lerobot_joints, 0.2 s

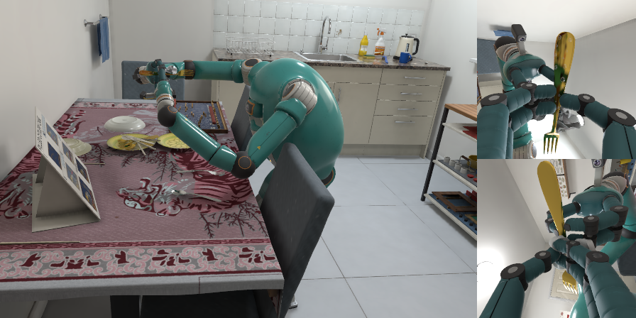R joints 94 60 -61 84 11 62 -90, 522 -17 393, -26 93 26, -15 23 -96, 0, tips 0 -4 145, 12 3 147, -12 3 148. L joints 66 32 -13 93 -40 49 -68, 542 1 384, -1 -90 43, 0 43 90, 3, tips 0 13 130, 12 -9 131, -12 -8 131. Torso joints 397. Base. Camera 744 1533 690, -30 -87 -38, -95 31 6
{"right_j1.pos": 94.1, "right_j2.pos": 60.1, "right_j3.pos": -60.7, "right_j4.pos": 83.5, "right_j5.pos": 11.1, "right_j6.pos": 62.4, "right_j7.pos": -90.4, "right_grip.pos": 0, "right_thumb_x.pos": 0.0, "right_thumb_y.pos": -3.9, "right_thumb_z.pos": 145.0, "right_index_x.pos": 11.5, "right_index_y.pos": 3.2, "right_index_z.pos": 147.0, "right_middle_x.pos": -11.5, "right_middle_y.pos": 3.5, "right_middle_z.pos": 148.0, "left_j1.pos": 65.7, "left_j2.pos": 32.3, "left_j3.pos": -12.7, "left_j4.pos": 92.7, "left_j5.pos": -40.0, "left_j6.pos": 49.3, "left_j7.pos": -68.2, "left_grip.pos": 3, "left_thumb_x.pos": 0.0, "left_thumb_y.pos": 12.5, "left_thumb_z.pos": 130.4, "left_index_x.pos": 11.5, "left_index_y.pos": -8.6, "left_index_z.pos": 131.1, "left_middle_x.pos": -11.5, "left_middle_y.pos": -7.5, "left_middle_z.pos": 131.1, "t1.pos": 397.1, "forward.pos": 0.0, "left.pos": 0.0, "turn_left.pos": 0.0}

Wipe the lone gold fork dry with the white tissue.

{"right_j1.pos": 95.7, "right_j2.pos": 56.9, "right_j3.pos": -61.2, "right_j4.pos": 76.7, "right_j5.pos": 10.0, "right_j6.pos": 65.7, "right_j7.pos": -89.0, "right_grip.pos": 0, "right_thumb_x.pos": 0.0, "right_thumb_y.pos": 20.4, "right_thumb_z.pos": 129.6, "right_index_x.pos": 11.5, "right_index_y.pos": -17.2, "right_index_z.pos": 135.6, "right_middle_x.pos": -11.5, "right_middle_y.pos": -19.9, "right_middle_z.pos": 134.6, "left_j1.pos": 65.7, "left_j2.pos": 32.3, "left_j3.pos": -12.8, "left_j4.pos": 92.9, "left_j5.pos": -40.1, "left_j6.pos": 49.0, "left_j7.pos": -68.1, "left_grip.pos": 0, "left_thumb_x.pos": 0.0, "left_thumb_y.pos": 8.0, "left_thumb_z.pos": 128.0, "left_index_x.pos": 11.5, "left_index_y.pos": -5.1, "left_index_z.pos": 129.6, "left_middle_x.pos": -11.5, "left_middle_y.pos": -4.3, "left_middle_z.pos": 129.6, "t1.pos": 397.2, "forward.pos": 0.0, "left.pos": 0.0, "turn_left.pos": 0.0}
